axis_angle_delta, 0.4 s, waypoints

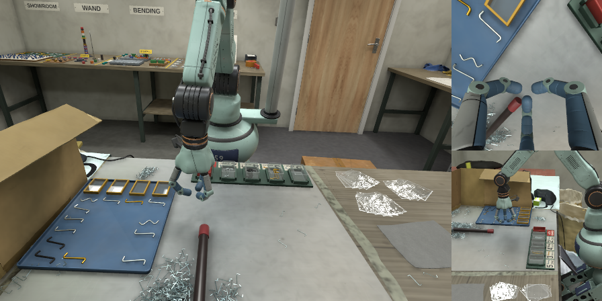R 441 -57 65, -5 -1 -100, -18 98 0, 18, tips 0 -17 133, 14 9 133, -14 9 133. Base. Camera 1017 14 488, -89 1 -45, -1 100 4

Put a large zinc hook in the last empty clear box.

position: 9.1 -10.9 -2.1; rotation: -0.06 0.02 -1.00 28.0; gripper: 1.8; thumb: 0.0 0.0 0.0; index: 0.1 0.1 0.0; middle: -0.1 -0.1 0.0
